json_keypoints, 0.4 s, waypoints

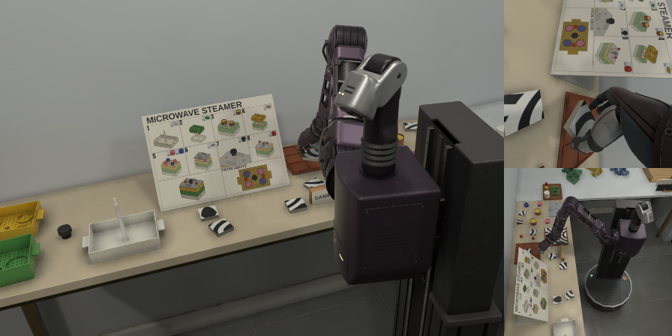R 64 -610 88, -32 -36 -87, 83 -55 -8, 34, tips 13 8 105, 13 70 106, 5 38 53, -8 35 48, -18 34 44. Base. Camera 298 749 853, -2 -86 -50, -99 7 -8
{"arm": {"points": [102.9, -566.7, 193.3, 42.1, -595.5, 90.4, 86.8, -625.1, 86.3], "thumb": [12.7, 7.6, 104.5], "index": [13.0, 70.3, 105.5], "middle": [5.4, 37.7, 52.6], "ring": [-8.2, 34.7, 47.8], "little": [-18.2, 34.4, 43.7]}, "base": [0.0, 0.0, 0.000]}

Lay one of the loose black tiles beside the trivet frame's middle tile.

{"arm": {"points": [78.7, -669.9, 183.4, 12.0, -672.7, 81.9, 29.8, -706.5, 78.3], "thumb": [13.2, 19.3, 103.7], "index": [13.6, 58.5, 104.7], "middle": [5.4, 37.2, 53.3], "ring": [-8.3, 34.4, 48.3], "little": [-17.9, 34.4, 43.7]}}
